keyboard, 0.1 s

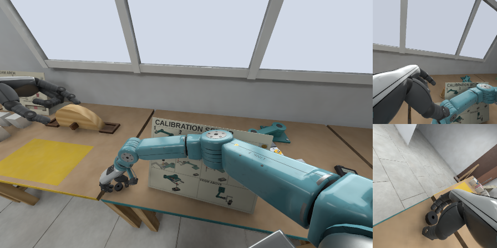R -284 534 229, 0 100 0, -98 0 -20, 46, tips 15 16 125, 24 77 126, 6 77 125. L -306 165 254, 80 58 -14, -17 0 -98, 43, tips 15 -7 124, 15 -87 126, 6 -43 74. Base. Head -20 40. Camera 551, 0 64 76, 100 0 0

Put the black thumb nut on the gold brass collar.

R> x2 thumb 0 2 0 index 0 -2 0 middle -1 -3 0 L> x1
